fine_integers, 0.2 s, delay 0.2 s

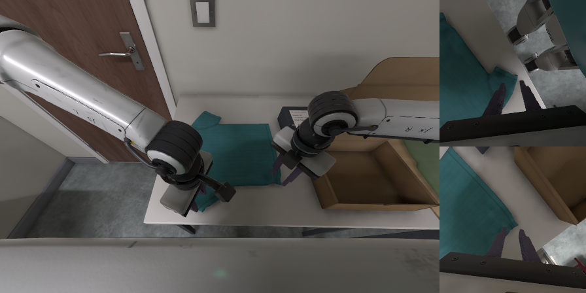R 336 -191 59, 0 0 -100, -78 -63 0, 35. L 264 63 61, 0 0 -100, -92 39 0, 40. Base. Head 0 54. Camera 143 0 492, 58 0 -81, 0 -100 0
33616,-19103,5913,-28336,13560,-5,3507,26417,6271,6079,-17400,26142,8,3980,0,0,0,13,9495

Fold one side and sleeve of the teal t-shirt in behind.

33902,-19091,5551,-26603,16724,4,3007,26813,5151,5619,-20762,23564,31,3080,-25,-2,0,-6,9471
